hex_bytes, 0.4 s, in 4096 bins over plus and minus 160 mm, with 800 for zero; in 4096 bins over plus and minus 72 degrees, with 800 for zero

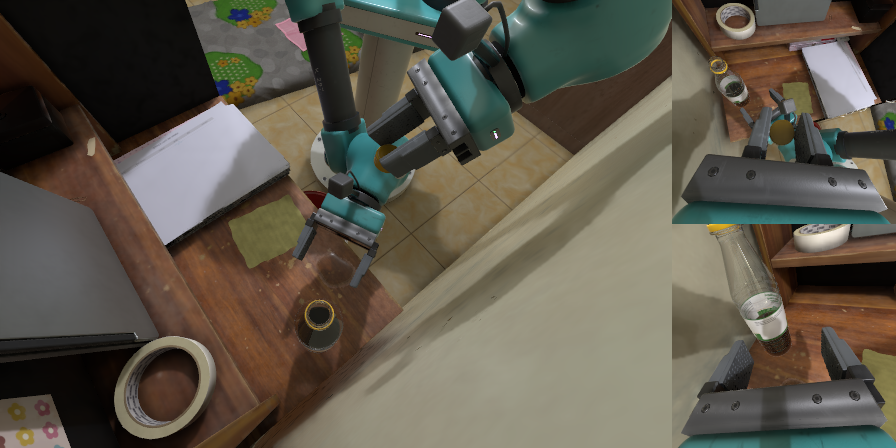R 13 439 138, -44 26 -86, -89 2 46, 84. L 73 251 209, -73 64 -22, -28 0 96, 31. Camera 1280, 5 90 43, 100 -6 0

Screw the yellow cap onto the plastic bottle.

7DC6B388F7FF86F7EA1B4801801801800800800BBB
